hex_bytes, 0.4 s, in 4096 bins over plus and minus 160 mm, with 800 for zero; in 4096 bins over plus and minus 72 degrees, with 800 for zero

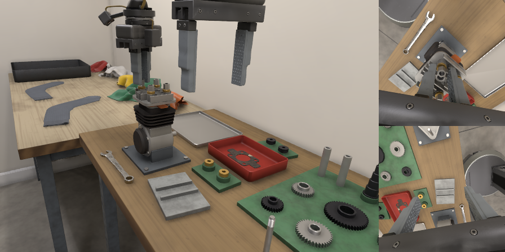R 37 73 358, 0 100 0, -84 0 -54, 76. L -111 135 638, 0 100 0, 47 0 88, 21. Base. Camera 339, 1 37 93, 100 -3 0

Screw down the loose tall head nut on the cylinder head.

8008008008008008004FF807800803800800838FFD800800800
